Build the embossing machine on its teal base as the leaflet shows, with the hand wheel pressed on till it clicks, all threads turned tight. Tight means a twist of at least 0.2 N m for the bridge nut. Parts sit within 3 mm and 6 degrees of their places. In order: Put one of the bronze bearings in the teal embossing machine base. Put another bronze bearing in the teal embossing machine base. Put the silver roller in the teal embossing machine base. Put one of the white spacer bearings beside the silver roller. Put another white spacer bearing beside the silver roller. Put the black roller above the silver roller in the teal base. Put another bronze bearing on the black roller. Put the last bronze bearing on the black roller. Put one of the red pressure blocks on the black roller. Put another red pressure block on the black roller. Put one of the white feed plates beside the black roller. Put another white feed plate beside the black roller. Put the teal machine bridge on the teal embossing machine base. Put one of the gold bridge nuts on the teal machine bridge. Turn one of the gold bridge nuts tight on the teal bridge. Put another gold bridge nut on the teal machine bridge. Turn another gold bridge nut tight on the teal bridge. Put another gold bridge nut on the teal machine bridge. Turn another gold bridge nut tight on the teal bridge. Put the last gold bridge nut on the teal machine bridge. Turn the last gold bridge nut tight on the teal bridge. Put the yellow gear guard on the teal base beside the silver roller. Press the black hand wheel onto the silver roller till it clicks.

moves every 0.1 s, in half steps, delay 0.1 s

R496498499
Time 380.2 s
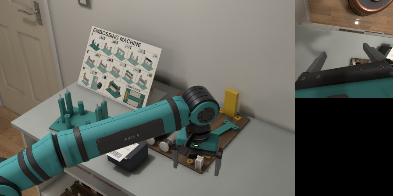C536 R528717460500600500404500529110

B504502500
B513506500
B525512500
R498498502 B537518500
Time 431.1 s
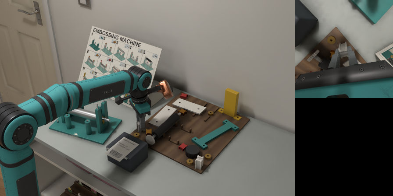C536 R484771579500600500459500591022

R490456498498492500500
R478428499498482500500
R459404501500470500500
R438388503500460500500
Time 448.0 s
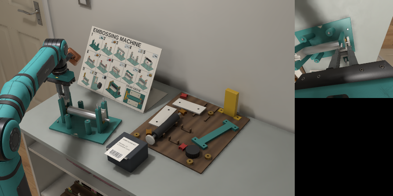C536 R403751601500600500409500542022

R500532498
R500518498
R500508498
hold
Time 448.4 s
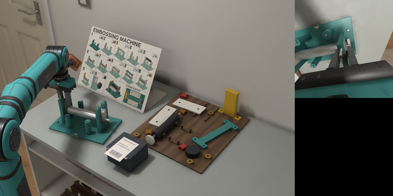C536 R403756601500600501409500542022

hold
hold
R498498498500500500522
hold
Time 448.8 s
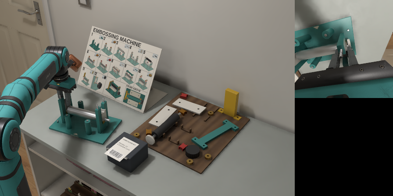C536 R403756601500600501409500542023

hold
R500498498
R500496498
R500486498
R500472498
R500446498
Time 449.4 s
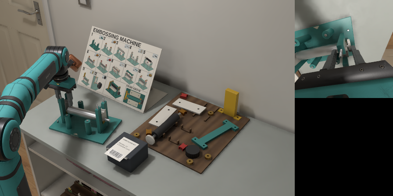C536 R403756601500600501409500542044

R505422497
R526406493502502500500
R552406487500504500500
R584420480500506500500
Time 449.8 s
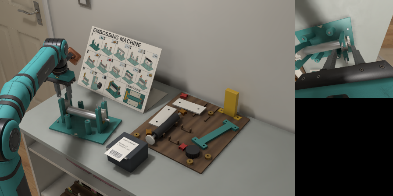C536 R405744601500600501409500542044

R608436475500508500500
R625456471500508500500
R634470468500508500500
R638482469498508498500
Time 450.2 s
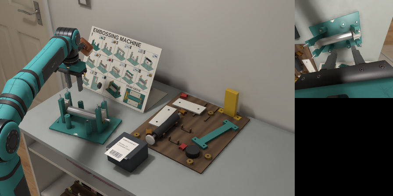C536 R419734598500600501411499546044

R638490469498508498500
R638498467498506498500
R638506467498506498500
R640512468500506498500
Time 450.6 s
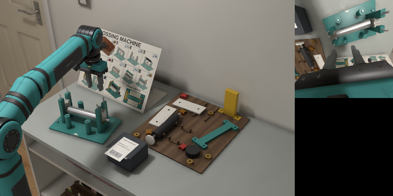C536 R442732593500600501413499549044

R638516469500508498500
R638520469500508498500
R636526469498508500500
R636532469498508500500
